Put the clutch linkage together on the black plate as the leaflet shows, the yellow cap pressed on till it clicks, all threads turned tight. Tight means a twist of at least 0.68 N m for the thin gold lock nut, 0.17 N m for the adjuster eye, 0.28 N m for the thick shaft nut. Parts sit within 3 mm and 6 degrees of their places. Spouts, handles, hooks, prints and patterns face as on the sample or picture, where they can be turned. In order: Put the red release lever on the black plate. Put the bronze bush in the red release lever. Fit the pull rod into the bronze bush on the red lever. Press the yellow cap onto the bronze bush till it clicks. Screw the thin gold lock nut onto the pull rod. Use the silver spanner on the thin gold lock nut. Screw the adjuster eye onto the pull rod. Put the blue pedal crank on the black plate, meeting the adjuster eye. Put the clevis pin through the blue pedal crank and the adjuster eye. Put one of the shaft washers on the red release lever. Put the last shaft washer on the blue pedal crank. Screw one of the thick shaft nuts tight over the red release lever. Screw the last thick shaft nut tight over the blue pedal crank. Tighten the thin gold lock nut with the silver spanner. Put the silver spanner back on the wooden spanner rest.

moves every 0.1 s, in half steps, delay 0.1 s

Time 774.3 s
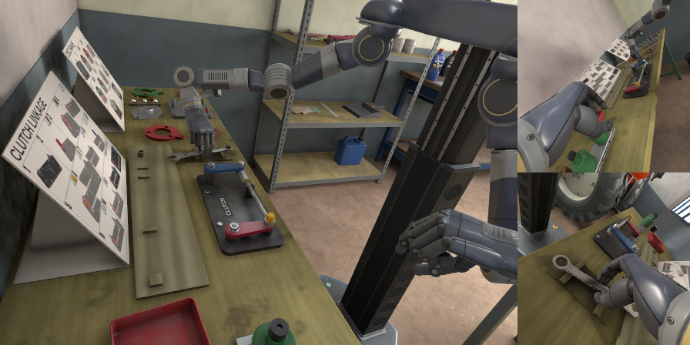C531 R473628485503600495556494417028t515524625i524566626m506566626r490543556l478541551e527569511 L572580336461588526573547451013t515473624i516434625m506457574r490460566l479461560e637595358

Rm500502499r500499504
Rr500500507l500500502
Rr500499505l501500502
Rr500499504
Rr500500502
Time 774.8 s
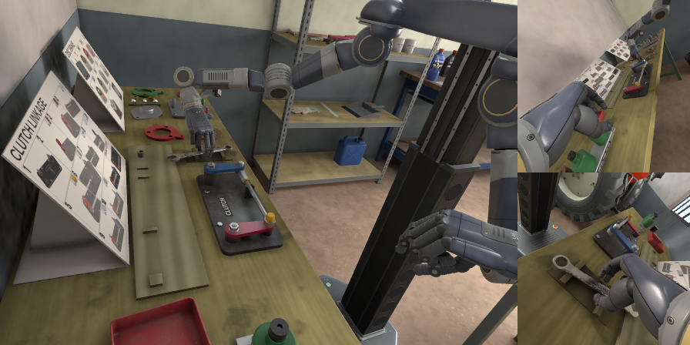C531 R473628485503600495556494417032t515523624i524571626m506570625r490540564l478539556e527569511 L572580336461588526573547451013t515473624i516434625m506457574r490460566l479461560e637595358

Rl500500502
hold
Rl500500502
hold
R502496499
R503490501
R503480501
R503468501
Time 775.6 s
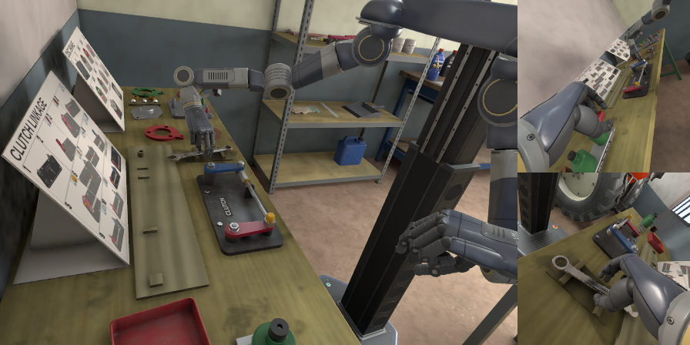C531 R473626485503600495556494417032t515523624i524571626m506570625r490540566l479539559e527569512 L572580336461588526573547451013t515473624i516434625m506457574r490460566l479461560e637595358

R504458500498504501500e505496517
R510454503495510498500
R515454505490516496500
R519456505485522495500
R523456508484526493500
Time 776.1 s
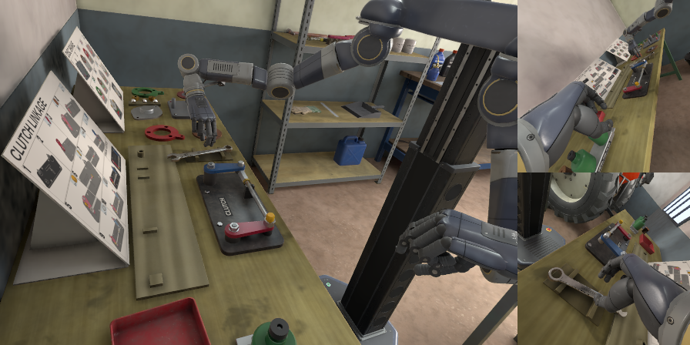C531 R475615485504599489548489413032t515523624i524571626m506570625r490540566l479539559e532571517 L572580336461588526573547451013t515473624i516434625m506457574r490460566l479461560e637595358

R527456508482528492500
R527458508480530493500e541528520
R526460506480530493500e542522524
R522466506484526492500e537516522
R518474506487518495500e528512516
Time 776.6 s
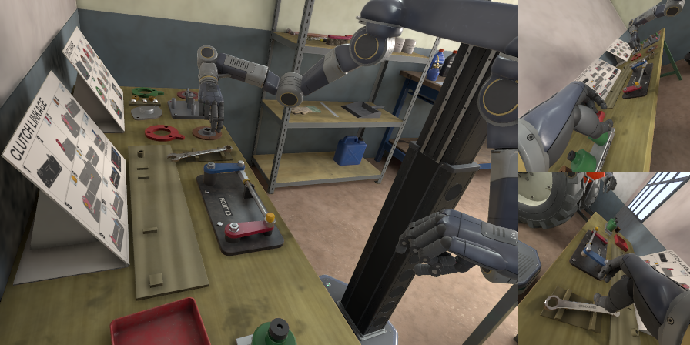C531 R481603486505596471522471407032t515523624i524571626m506570625r490540566l479539559e543578523 L572580336461588526573547451013t515473624i516434625m506457574r490460566l479461560e637595359

R512482504490512497500e519508509
hold
hold
R502500499
hold
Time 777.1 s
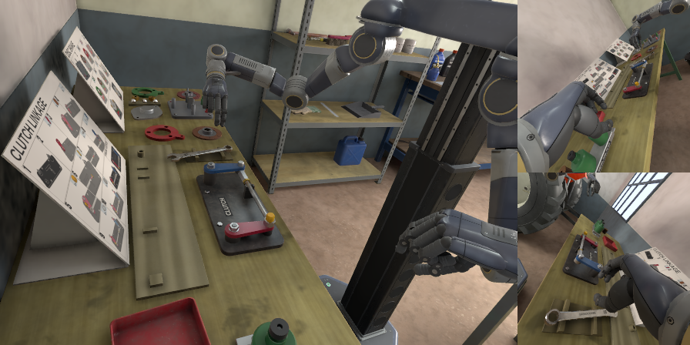C531 R483601487505594466514465407032t515523624i524571626m506570625r490540566l479539559e546579524 L572580336461588526573547451013t515473624i516434625m506457574r490460566l479461560e637595359

hold
hold
hold
hold
hold
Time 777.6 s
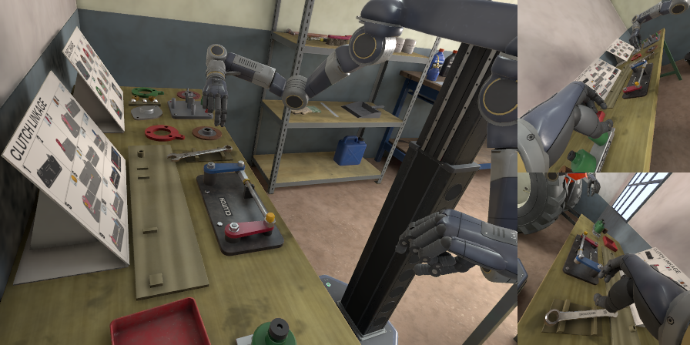C531 R483601486505594466514465407032t515523624i524571626m506570625r490540566l479539559e546579524 L572580336461588526573547451013t515473624i516434625m506457574r490460566l479461560e637595359

hold
hold
hold
hold
hold
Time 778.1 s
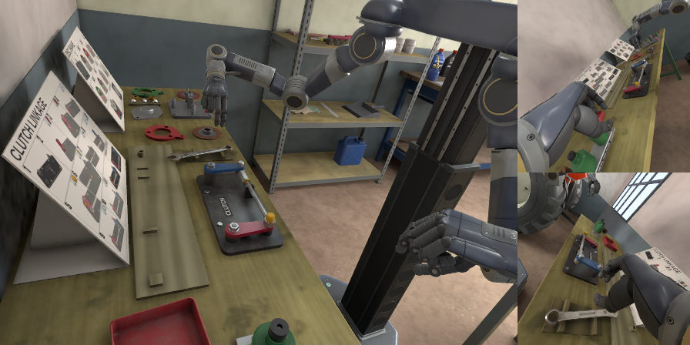C531 R483601486505594466514465407032t515523624i524571626m506570625r490540566l479539559e546579524 L572580336461588526573547451013t515473624i516434625m506457574r490460566l479461560e637595359

done
